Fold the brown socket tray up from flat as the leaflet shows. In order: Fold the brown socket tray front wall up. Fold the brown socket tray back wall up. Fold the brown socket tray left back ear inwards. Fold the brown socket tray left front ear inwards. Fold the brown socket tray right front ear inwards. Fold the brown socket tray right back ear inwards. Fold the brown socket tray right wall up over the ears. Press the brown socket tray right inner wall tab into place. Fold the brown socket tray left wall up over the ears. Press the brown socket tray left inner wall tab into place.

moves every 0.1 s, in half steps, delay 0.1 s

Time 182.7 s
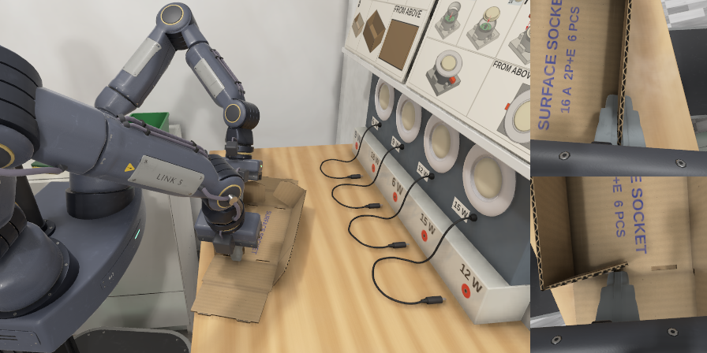C530 R485628382507594533598500480000e435527318 L479629427491590457402501521002e441532501

R546500404
R568500419
R589500446
R601500484500500500500
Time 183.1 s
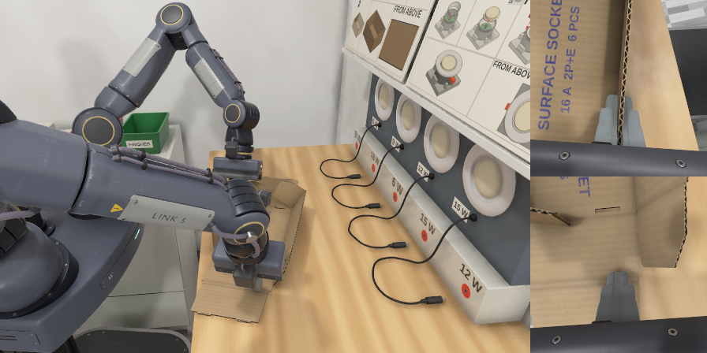C530 R499628366507594534598500480000e436533311 L478629427492590457402501521002e441532501

R594500518
R530500543
R462498555
R426496552
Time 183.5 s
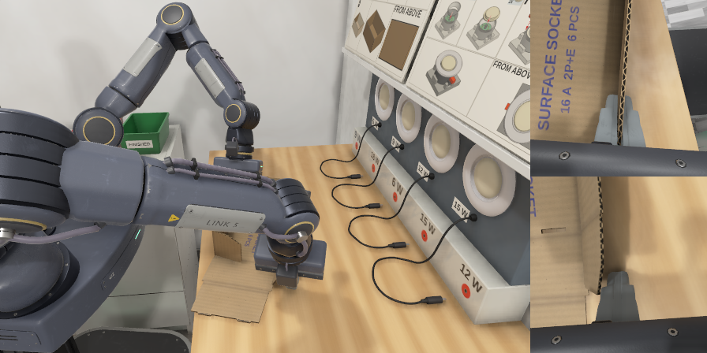C530 R506628372507594534598500480000e443537315 L479629427491590457402500521002e441532501

R427498542
R445500547
R463500561
R488500569
